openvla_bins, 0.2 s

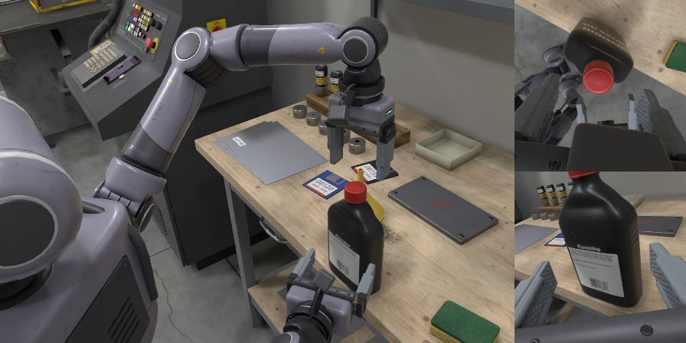R 139 161 781, 44 -46 77, 90 17 -41, 94. L 174 -15 785, 10 83 55, 75 30 -59, 80. Camera 712, -10 -83 -55

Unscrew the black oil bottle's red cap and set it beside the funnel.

128 128 128 128 128 128 255 128 128 128 128 128 128 217
